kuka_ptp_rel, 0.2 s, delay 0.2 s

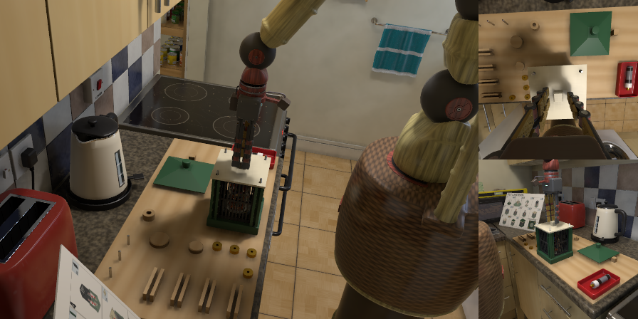R joints -19 2 38 106 0 33 3, 461 147 1121, 1 0 -100, 26 -97 0, 40. Torso joints 423. Camera 115 1074 1738, 30 -79 -54, -90 -42 11

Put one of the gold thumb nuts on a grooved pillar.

PTP_REL {A1 -5.34, A2 1.11, A3 -0.73, A4 -1.65, A5 -0.10, A6 1.32, A7 5.43}
